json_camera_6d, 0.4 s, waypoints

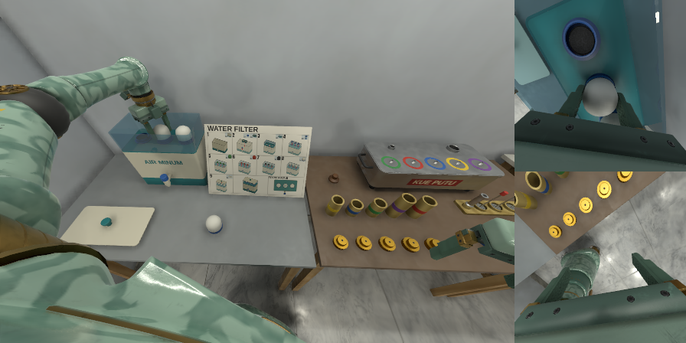R 421 184 332, 0 67 74, 91 30 -27, 110. L -376 -156 674, 1 66 75, 56 -63 54, 56. Base. Head 24 48. Camera 640, 0 -67 -74
{"right": {"position": [0.421, 0.184, 0.332], "rotation": [0.406, -0.678, 0.613, 0.914, 0.301, -0.272], "gripper": 0.110}, "left": {"position": [-0.376, -0.156, 0.674], "rotation": [-0.829, -0.418, 0.372, 0.559, -0.626, 0.543], "gripper": 0.056}, "base": [0.000, 0.000, 0.000], "head": [0.417, 0.837]}

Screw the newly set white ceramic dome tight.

{"right": {"position": [0.422, 0.183, 0.332], "rotation": [0.405, -0.678, 0.613, 0.914, 0.301, -0.272], "gripper": 0.110}, "left": {"position": [-0.376, -0.150, 0.679], "rotation": [-0.517, -0.639, 0.570, 0.856, -0.395, 0.333], "gripper": 0.046}, "base": [0.000, 0.001, 0.000], "head": [0.417, 0.837]}
